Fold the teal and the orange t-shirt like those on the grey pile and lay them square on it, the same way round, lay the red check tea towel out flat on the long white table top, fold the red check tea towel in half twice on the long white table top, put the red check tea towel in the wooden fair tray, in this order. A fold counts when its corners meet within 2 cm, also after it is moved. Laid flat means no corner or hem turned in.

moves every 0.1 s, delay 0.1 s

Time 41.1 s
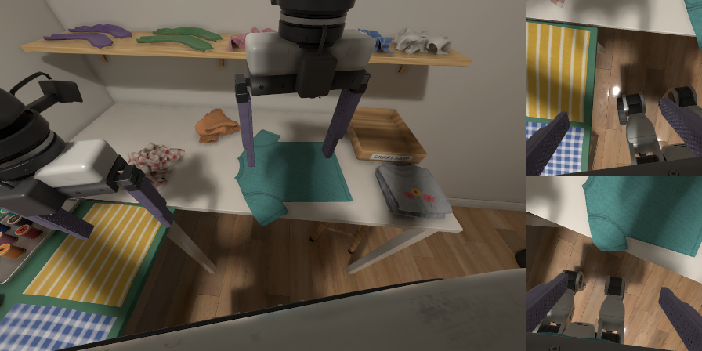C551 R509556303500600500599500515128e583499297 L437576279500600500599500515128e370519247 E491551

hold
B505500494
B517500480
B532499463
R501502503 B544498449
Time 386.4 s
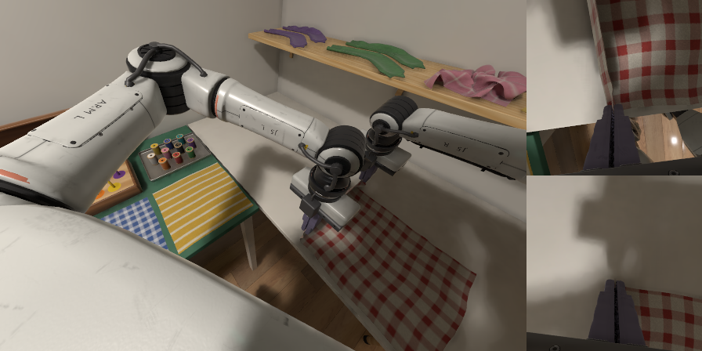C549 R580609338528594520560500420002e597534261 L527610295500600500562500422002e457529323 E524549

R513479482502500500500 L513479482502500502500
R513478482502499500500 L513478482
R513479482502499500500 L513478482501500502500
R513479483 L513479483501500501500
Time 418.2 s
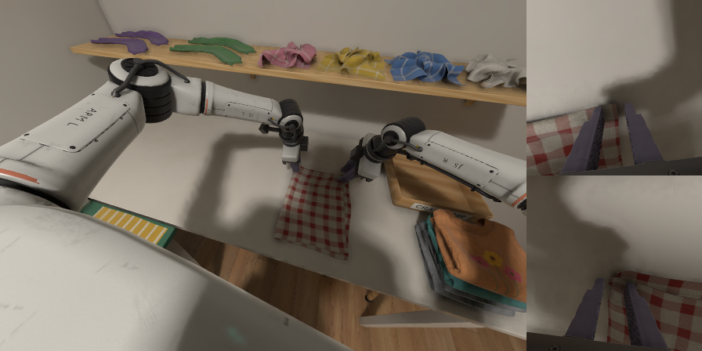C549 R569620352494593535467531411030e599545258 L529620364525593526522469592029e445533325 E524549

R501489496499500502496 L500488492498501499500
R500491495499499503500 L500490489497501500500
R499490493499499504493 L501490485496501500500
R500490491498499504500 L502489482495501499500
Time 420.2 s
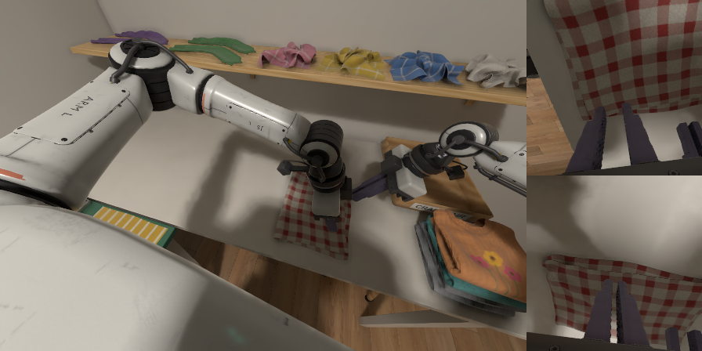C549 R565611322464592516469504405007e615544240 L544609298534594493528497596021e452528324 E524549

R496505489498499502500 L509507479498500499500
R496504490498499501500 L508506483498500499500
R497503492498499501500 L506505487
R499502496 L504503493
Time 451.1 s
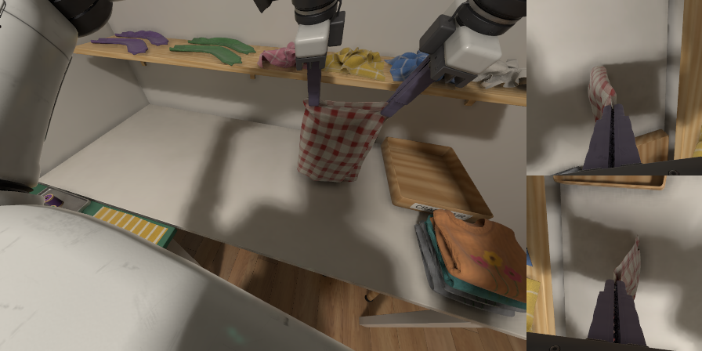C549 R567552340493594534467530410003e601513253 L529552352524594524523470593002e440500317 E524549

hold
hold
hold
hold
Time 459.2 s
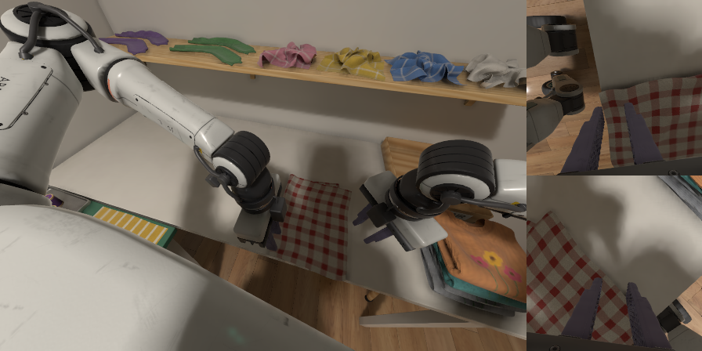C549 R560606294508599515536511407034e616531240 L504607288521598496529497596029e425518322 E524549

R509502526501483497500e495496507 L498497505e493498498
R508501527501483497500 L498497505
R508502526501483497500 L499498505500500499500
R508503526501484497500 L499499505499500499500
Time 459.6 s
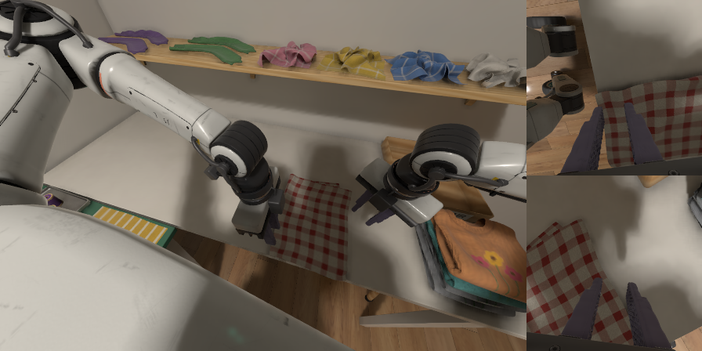C549 R564606305508598518559510420034e614530243 L503605291521598495529498596029e423517321 E524549

R507503526501485497500 L498498504
R507504526501485497500 L499498504
R506505525501486497500 L499499504499500500500
R506505524501487497500 L499499504
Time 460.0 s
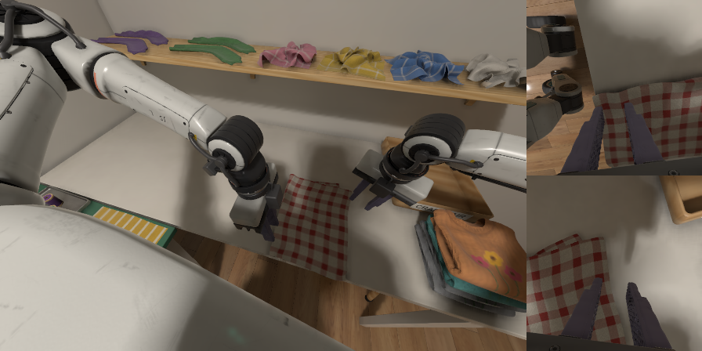C549 R567608317508598520576507436034e611531247 L503605292522597494529499596029e420518321 E524549

R505505523501487498500 L499499503
R505505521500488498500 L499499503
R504505520501490498500 L499500503500500499500
R503504518501491498500 L499500503
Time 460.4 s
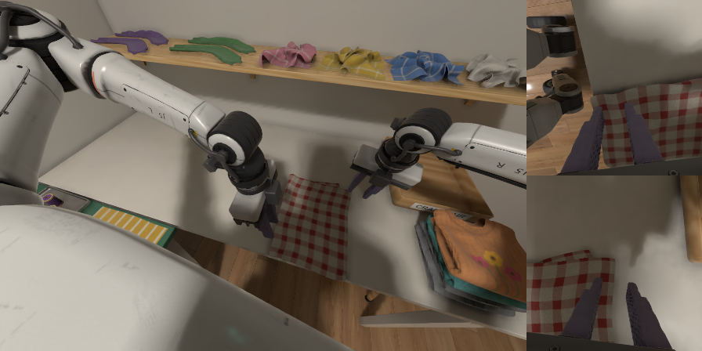C549 R569610327507597522588505452034e607533251 L502604294522597493529500596029e418518320 E524549

R503504514501493498500 L499500502
R502502508501496499500
R501501503
R500500501500500500500
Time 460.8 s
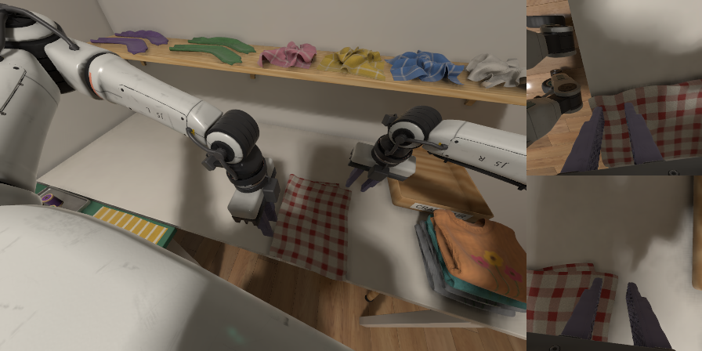C549 R571612332507597524592503462034e605534253 L502604295523597493529500596029e417518320 E524549

hold
hold
L504500498500504501500
L508500495500507501500
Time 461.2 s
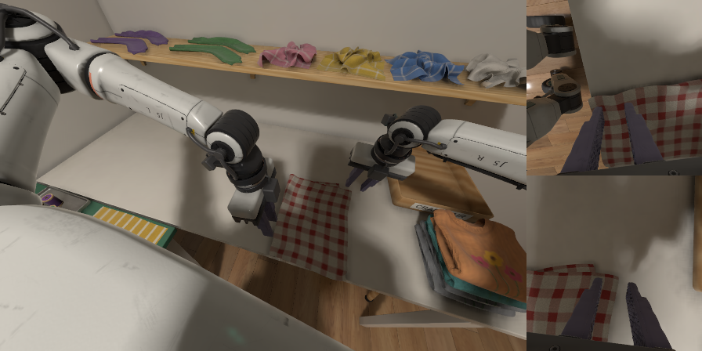C549 R571612333507597524592503462034e605534254 L502604295523597493529500596029e417518320 E524549

R501501500 L511500494501508501500
R501501500499501500500 L512500495501510502500
R500502500 L513501494501511502500
R500502500 L514501493502512502503
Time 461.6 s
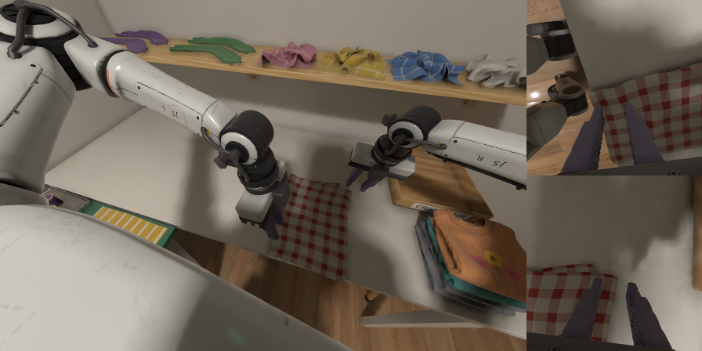C549 R571612333507597523592503461034e605534254 L506604293520598492541499591029e424518322 E524549

L515500492502513502500
R501501500499501500500 L516500492502514502500e527496502
R500502500 L517501492502515502500e528496501
R500502500 L517501492502515502500e528498500
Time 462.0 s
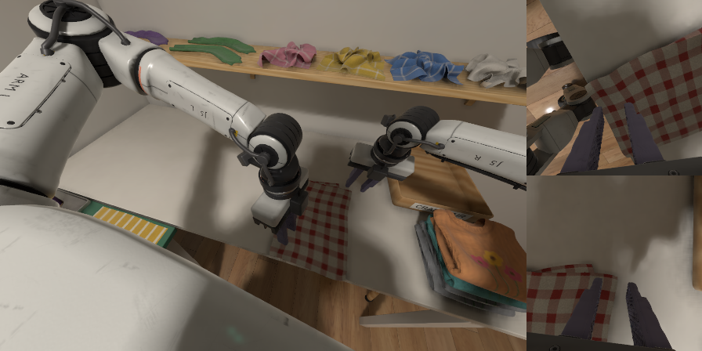C549 R571613333507597522592502460034e604535254 L513605289515598491558499581032e436517323 E524549

R500502500499501501500 L517501490502516502500e529500499
R500502500 L518501490502517502500e529500498
R500502501 L518501491502517503500
R500503501499501500500 L517501491502517503500
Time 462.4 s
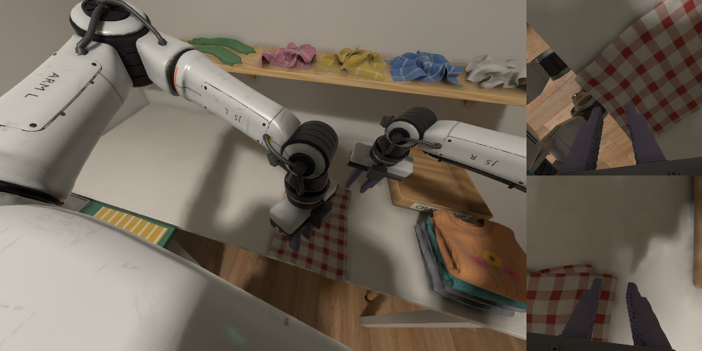C549 R571614333506598521591503459034e604535255 L520605285509599491576499565032e449517323 E524549

R500503500 L517502490502517502500
R500502500 L517503490502517501503
R501502500 L516503491502517501500
R501502501 L516503491502517500500
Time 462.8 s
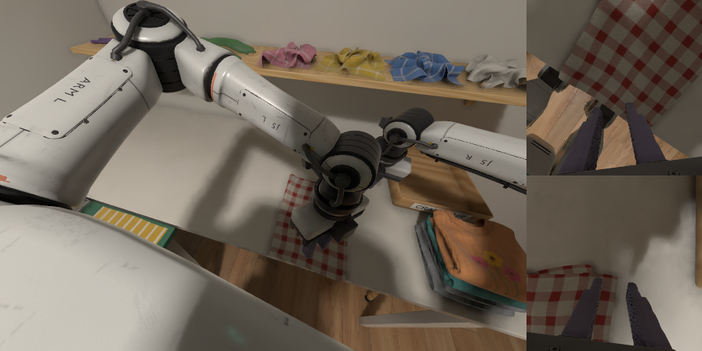C549 R571615333507598520591502458034e603536255 L528606281503600493590500543032e462518320 E524549

R501502501 L516504491502517500500
R500502500 L515505491502517500500
R500502500 L514506492502516500500
R500502501 L514507492502515500500
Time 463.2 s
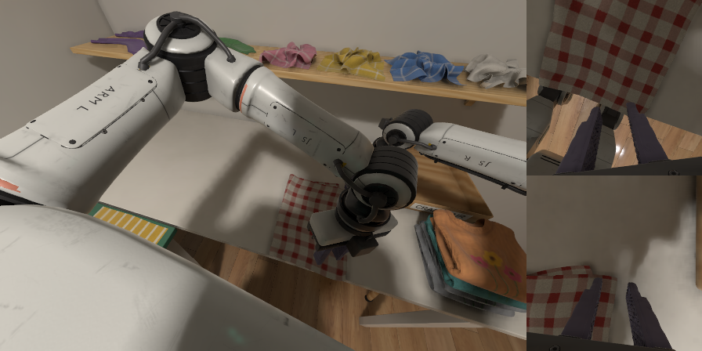C549 R571616333507598520591502458034e603536255 L535608277501600495598500518035e472520317 E524549

R500502501 L513507492502515500500
R500502500 L512507492502514500500
R500502500 L511506493501513500500
R500502500 L510506494501513501500
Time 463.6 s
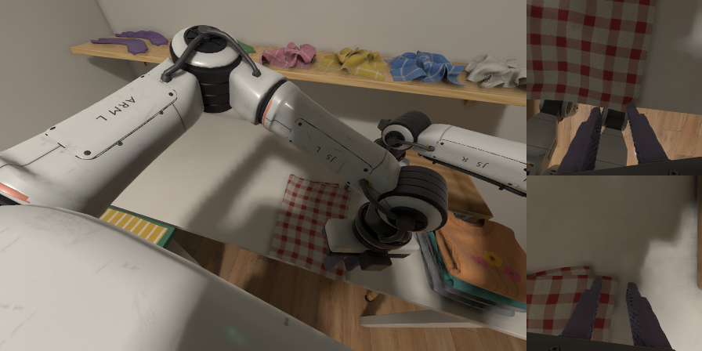C549 R571617333507598520591502458034e603537256 L540611274499600498600501495035e480522313 E524549

R500502501 L509506495501511500500
R500502500 L508506495501510500500
R500502500 L507505495501509500500
L506504496501508500500
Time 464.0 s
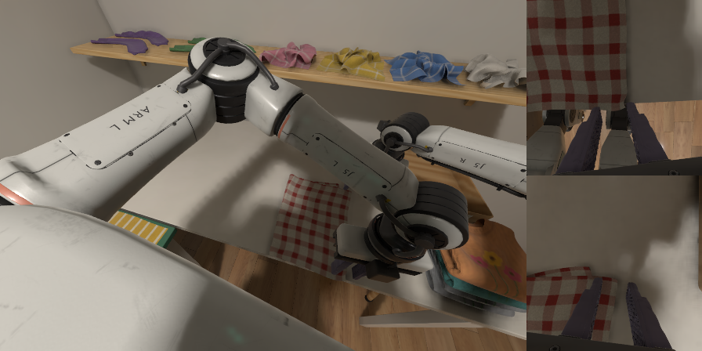C549 R571618334507598520591502458034e603537256 L544613271498600499597502478035e485525310 E524549

hold
hold
L500500500
hold
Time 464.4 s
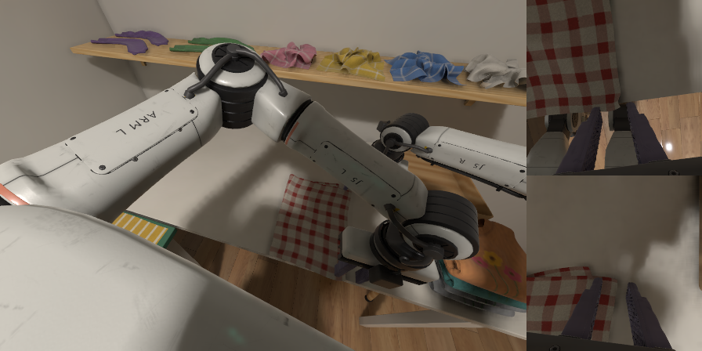C549 R571618334507598520591502458034e603537256 L546615270498600500596502471035e487526309 E524549

R500501500
R500503500 L501504500
R500505500 L501508500
R500507500 L501511501
R500508500 L501513501
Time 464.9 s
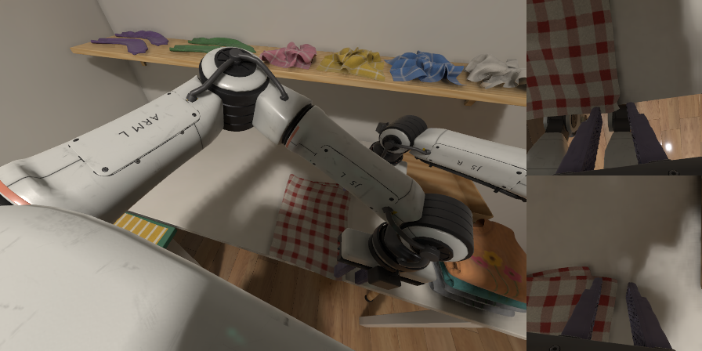C549 R571619334507598520591502458034e602538256 L546617270498600500596502471035e487527309 E524549

R500508500 L502514500
R500508501 L502514500500500499500
R500507500 L501512501
R500506500500500500497 L501509501500500500497
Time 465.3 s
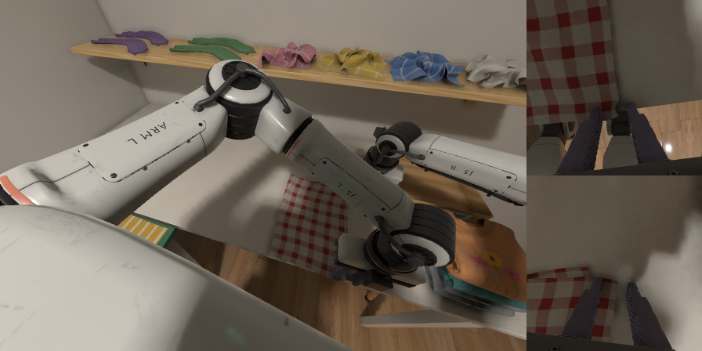C549 R571623334507598520591502458034e602540256 L547623270499600500596501471035e488530308 E524549

R499504500 L500505500
R498503500500500500494
R498503501 L498503501
R499503500500500500496 L497503501500500499490
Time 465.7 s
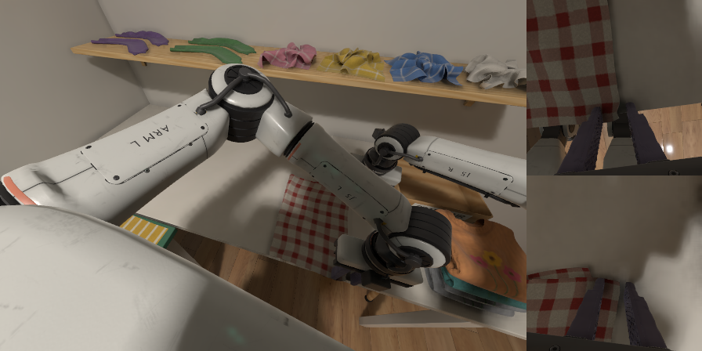C549 R571623334506598520591503458028e602540256 L547624271498600501596502471033e489531308 E524549

R498503501
R498503500499500500496 L499503500499500500493
R498503501 L498503501
R498503501500500500493 L498503501499501500497
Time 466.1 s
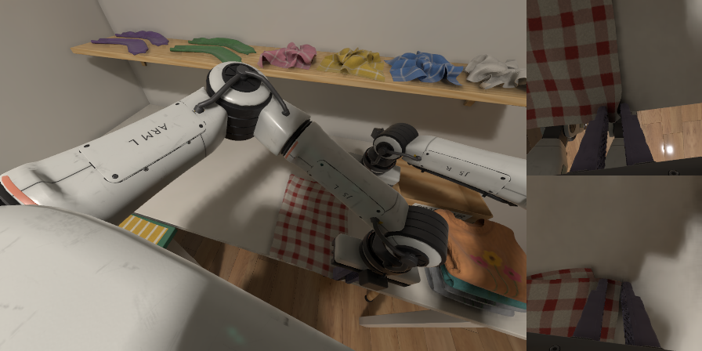C549 R570623335506598520591503458020e602540257 L546624271498600501596502471018e488531309 E524549

L497503501
R499503500500500501497 L497503501500500500495
R498503501
R498503500500499501497 L498503501500500500497
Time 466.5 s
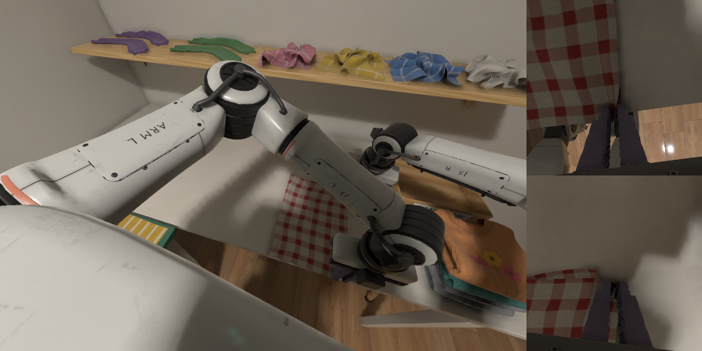C549 R569623335505598521591504458010e601541257 L545624271498600501596502471011e487531309 E524549

R497503501 L497503501500500501500
R498503501500500500503 L497503501500500501503
hold
hold
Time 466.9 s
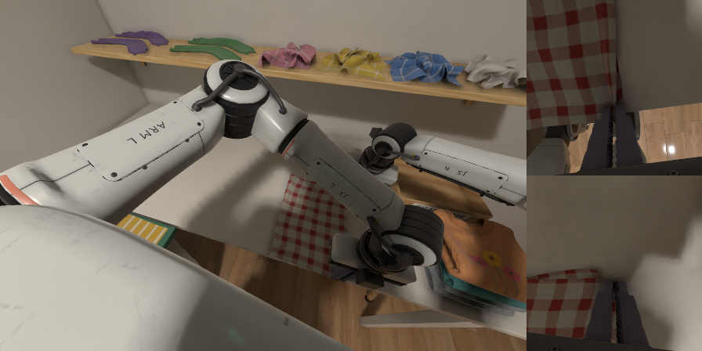C549 R568623335505598521591505459006e601541257 L544624272498600502596503471005e487530309 E524549

R499503500500500500495 L499503501499500500495
hold
hold
L498503501500500501500
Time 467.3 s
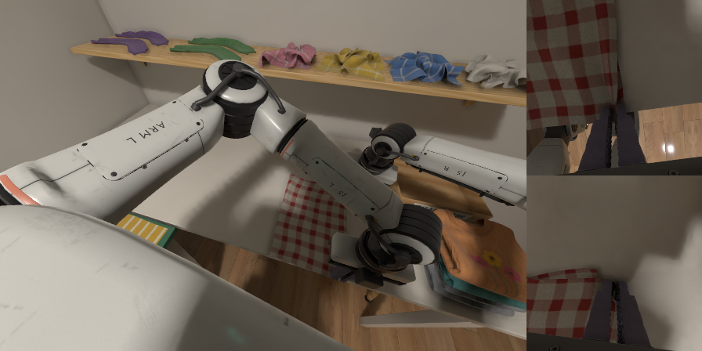C549 R568623335505598522591505459008e601541257 L544624272498600501596502471008e487530310 E524549

hold
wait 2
R501502499
R501501499 L499502500
hold
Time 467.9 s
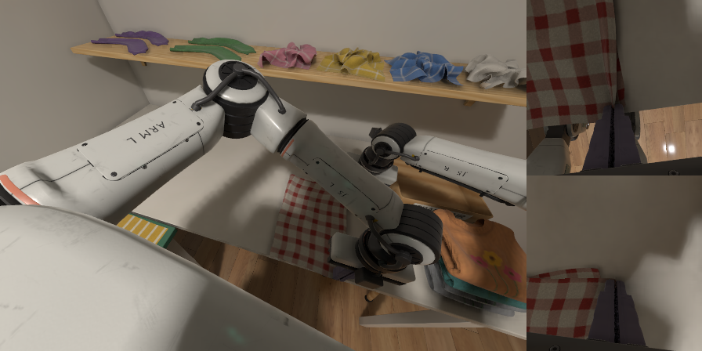C549 R568623335505598522591505459002e601541257 L544624272498600501596503471002e487530310 E524549

hold
R500499500 L499499500e501496499
R500497501499500499500 L499497501
R499495502499500498500 L499495501499500499500
R498493502500500497500 L498492501499500498500
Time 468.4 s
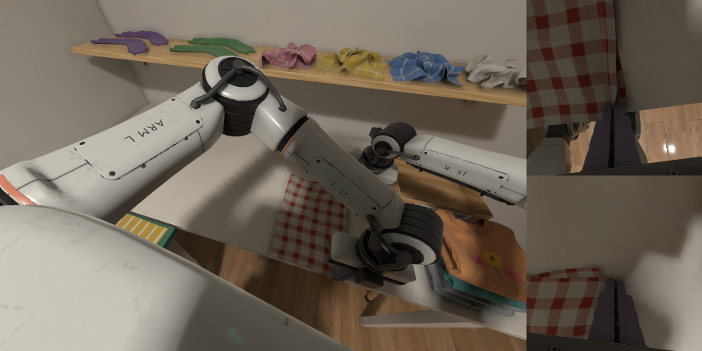C549 R568623335505598521591504459002e601540257 L544623272497600501596503471002e487529309 E524549

R497492502500499497500 L497490502
R496491502500499497500 L497490502500500499500
R495489503501499498500 L496489502
R494489503501498499500 L495488502
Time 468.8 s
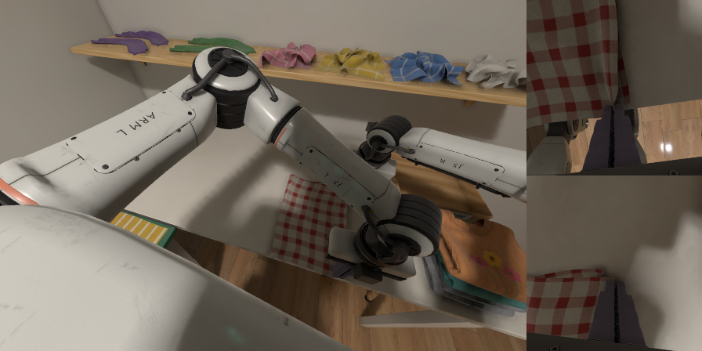C549 R567619336509597521591500459002e599538259 L543619272500600500596500471002e484527311 E524549

R494489503 L495488503
R494489503500499500500 L495489503
R494489503501499500500 L495491502
R495491502501499500500 L495493501
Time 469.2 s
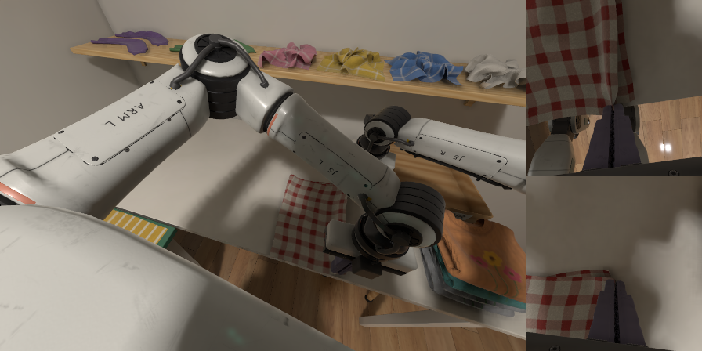C549 R564614337509597522592500461002e597536260 L541614274500600500596500471002e481524313 E524549

L497495501
hold
hold
hold
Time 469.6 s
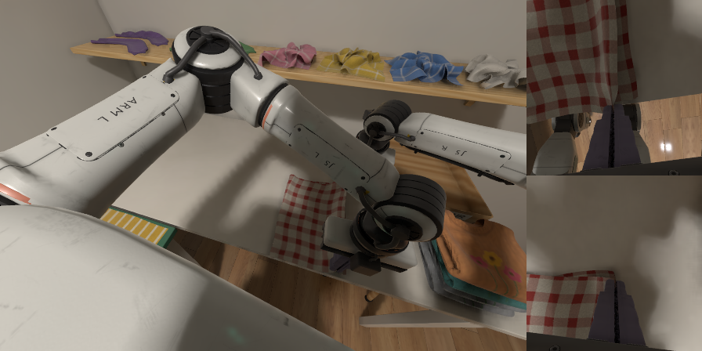C549 R563612338509597522593500462002e597535260 L539612274500600500596500471002e479522313 E524549

R497495502500499500500 L498496501
R494490503500499501500 L495491502
R491487504501499502500 L492487503
R490487504501499502500 L491486504
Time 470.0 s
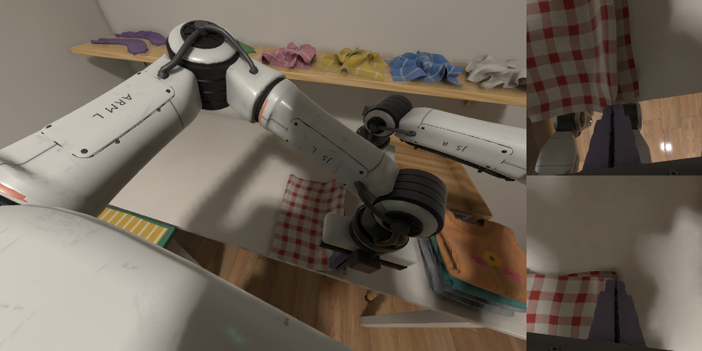C549 R561609339508597523593501463002e597534261 L538609275500600500596500471002e478521314 E524549

R490485505501499502500 L491485505
R489483506501499502500 L490483505
R488481506501499502500 L489482504
R488480506501498502500 L489481505
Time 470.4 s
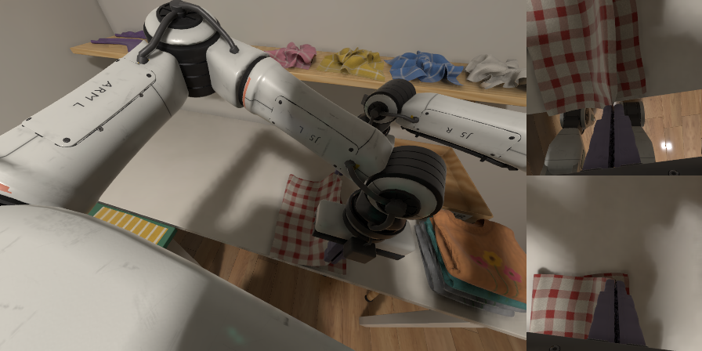C549 R557602341505597524593504464002e595531262 L534602277500600500596500471002e473517316 E524549

R487479506501498502500 L488479506499500499500
R486479506501498503500 L488478506
R486477507501499503500 L487477506500500500500
R486476507501499503500 L487477506
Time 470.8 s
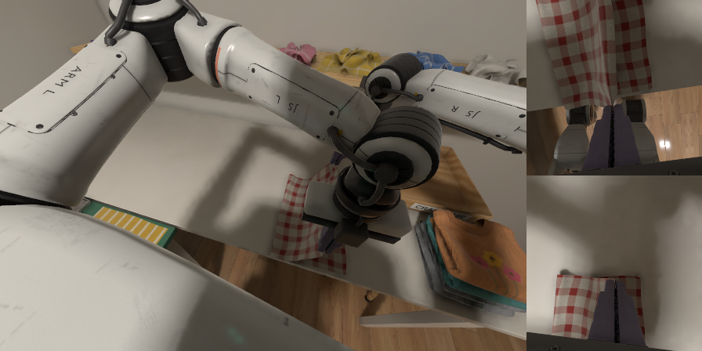C549 R551593343500597526594508467002e593528263 L529593279502600500596498471002e465513318 E524549

R485476507501498503500 L487476506e481486501
R486475508502498503500 L487475506e481486500
R486474508502498503500 L487474506500500500500e480488500
R486472507502497503500 L487473507e480489500
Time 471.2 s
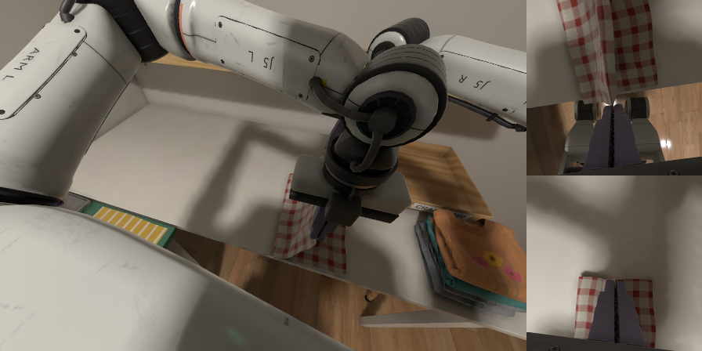C549 R545582347496596527594513469002e589524265 L523582282502600500596498471002e457507318 E524549

R486472507502497503500 L487472507e480488499
R486472508502498503500 L488472506499500500500
R486472508502498503500 L488473506
R486474507502498503500 L487474506500500500500
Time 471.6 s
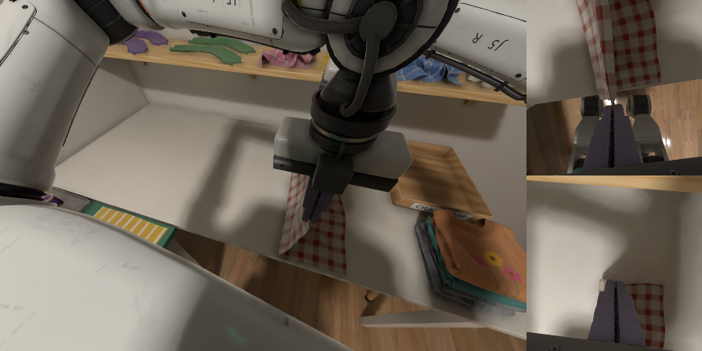C549 R538569350490595530595518473002e584519266 L517569285502600499596497471002e449502318 E524549

R487476507503498503500 L488475506
R487478507503498503500 L488477506500500500500
R487480507502498503500 L488481506
R487483506501498503500 L488484506
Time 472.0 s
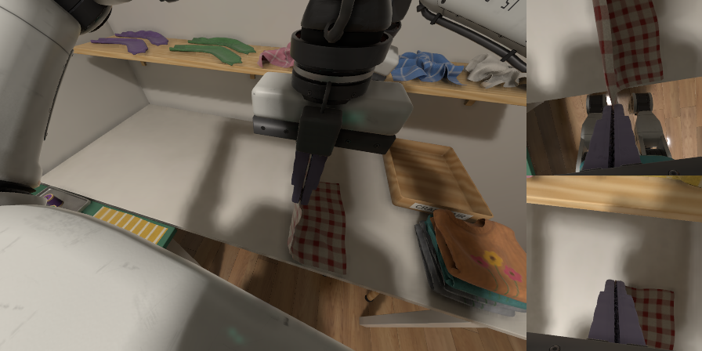C549 R532559353485593532594523477002e580515268 L512559288503600499596497470002e442499317 E524549

R487487506501498502500 L488487505
R488488505501499502500 L488488504500500500500
R488489505501500502500 L489490504
R489491505501500502500 L489491504
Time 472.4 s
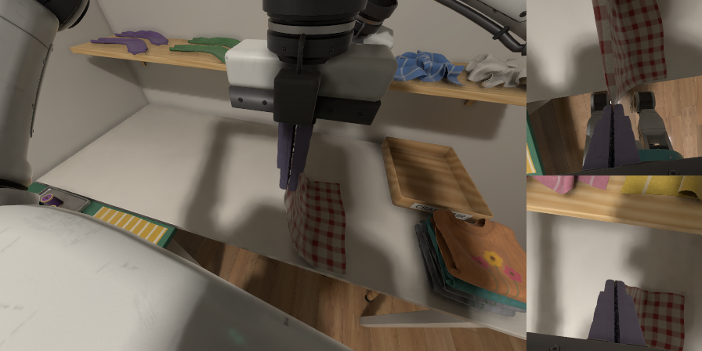C549 R527553355481592533594527479002e574513269 L506553290503600499595497471002e436498316 E524549

R490494504 L490493504e488497497
R491494504501500501500 L491494503
R491495503501499501500 L492495503
R493496503 L494497503
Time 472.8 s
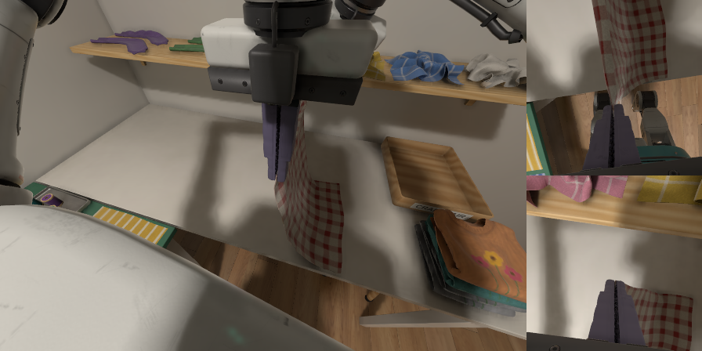C549 R523550357479592534594529480002e569511270 L502550291503600499596497471002e431497315 E524549

R496498502 L497499502
L499499500
hold
L500500500
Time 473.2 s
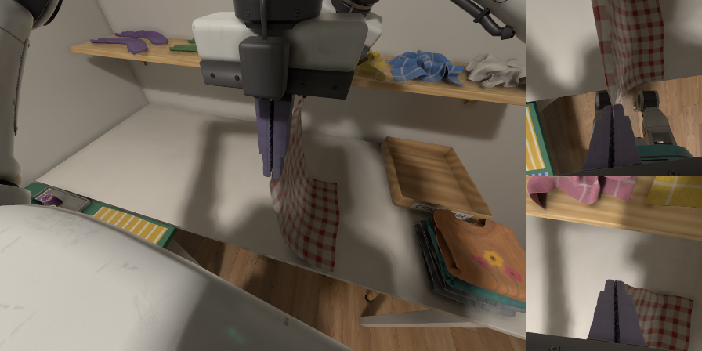C549 R521549357479592534594529480002e567511270 L501549292503600499596497471002e429498315 E524549

hold
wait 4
R497503501500500501500 L497503501
R495506501 L495506501
R493509502 L493509502
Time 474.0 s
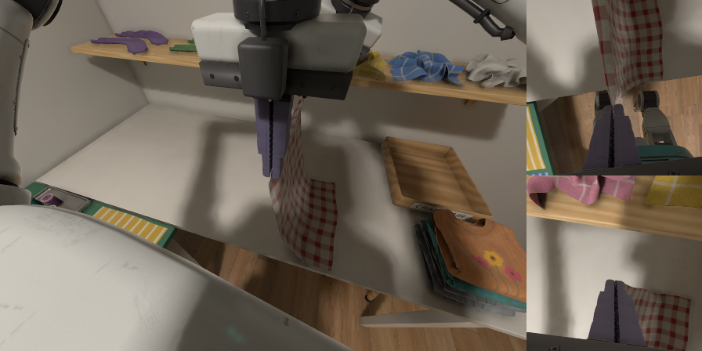C549 R521550358478592534594529480002e567511271 L500550292503600499596497471002e429498315 E524549

R492510502501500501500 L493510502500500501500
R492511503 L492511502
R492512503 L492512502501500501500
R491514502500499501500 L492513502501500501500
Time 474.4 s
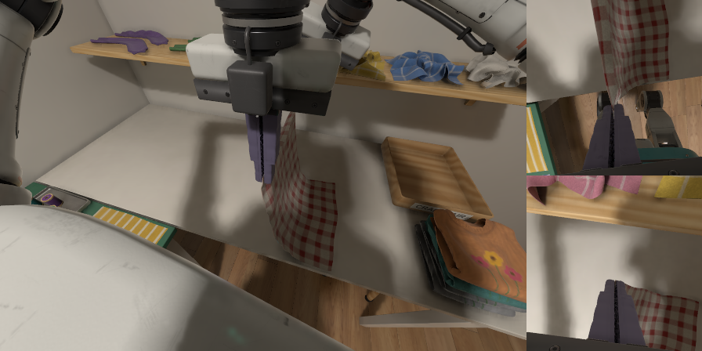C549 R518554358477591535593531480002e567513271 L497554293502600499596498470002e426501316 E524549

R491515502 L492514502
R493516502501500502500 L492516502500500502500
R492518502 L492518502
R493521502 L492521502e493507501
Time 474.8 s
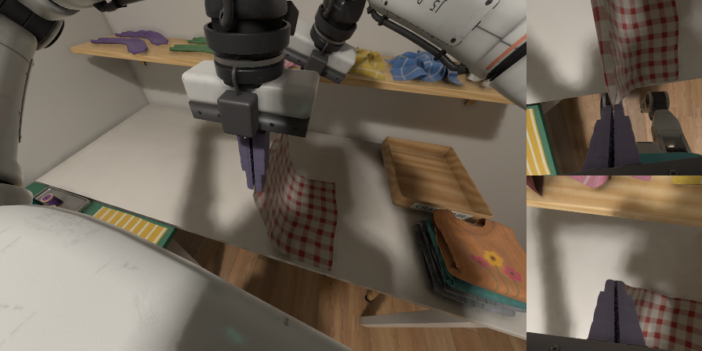C549 R514560359476591535593532481002e567517272 L494560294500600500596500470002e423504317 E524549

R491523502500499501500 L492523501500500501500
R492525502 L492525501501500501500
R493527501501499502500 L493526502501500501500
R494525501 L494525502500500502500
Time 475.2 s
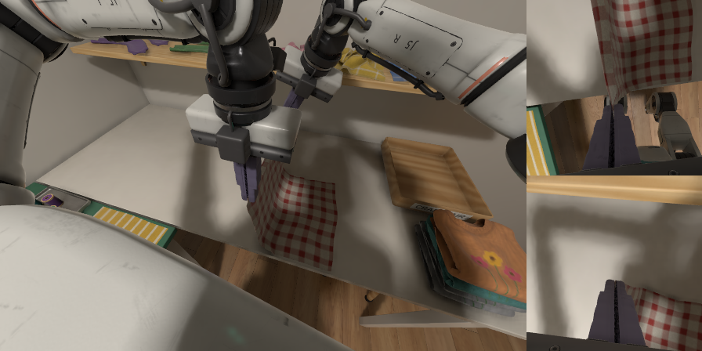C549 R511571360474590535592533482002e567522273 L490571294499600501596502470002e420508318 E524549

R496521501 L496521501
R501516499 L500516499501500501500
R507512497499500499500 L506512497501500501500
R515509495499501498500 L514509494501500502500
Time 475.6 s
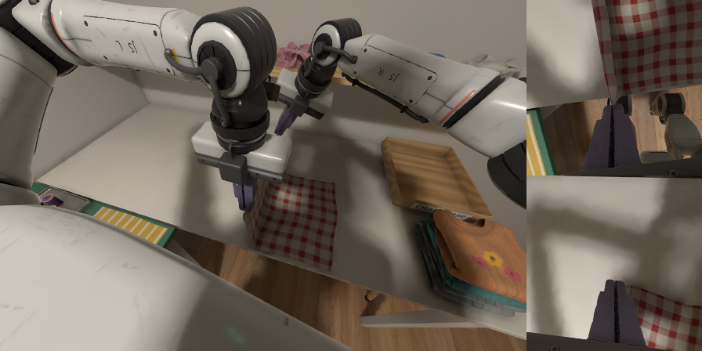C549 R509580360473589535592535483002e568528274 L489580295497600501595504471002e421513319 E524549

R520508493499501498500 L520508493e530494503
R522508492499501498500 L523508492501500502500
R522509492499501497500 L522509492
R522512493498501497500 L522512492500500502500
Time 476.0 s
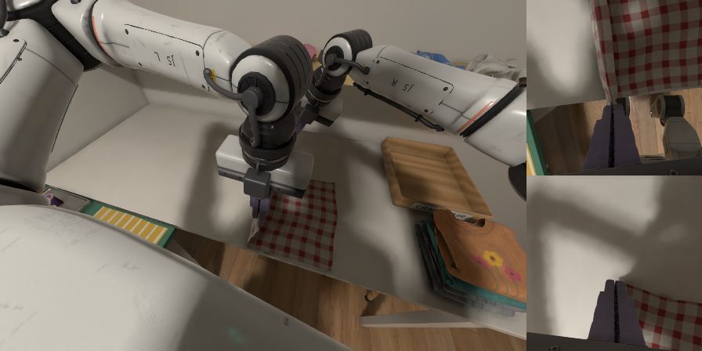C549 R517584358476591535593532481002e575529272 L496584292493600503595507471002e433511321 E524549

R522515493498500498500 L521514493500500502500
R521517493498500498500 L521516493501500502500
R521517493498501498500 L521517493
R520517493497501497500 L520517493501500501500
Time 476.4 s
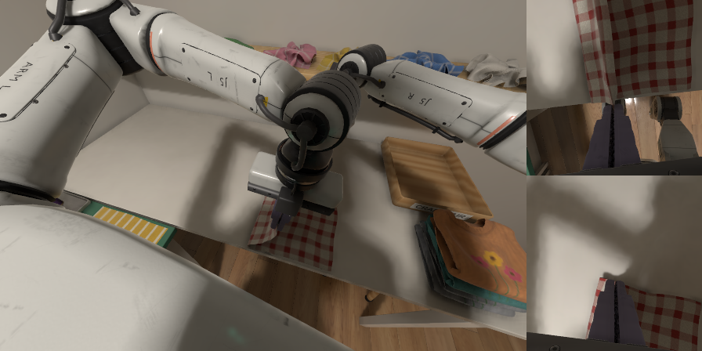C549 R526590354479592532594528480002e581531270 L506590289490599503595511471002e447513322 E524549

R519517493 L519517493500500502500
R518518493498501498500 L519517494501500502500
R518517494 L518517494501500501500
R517517495499500499500 L516517494501500501500
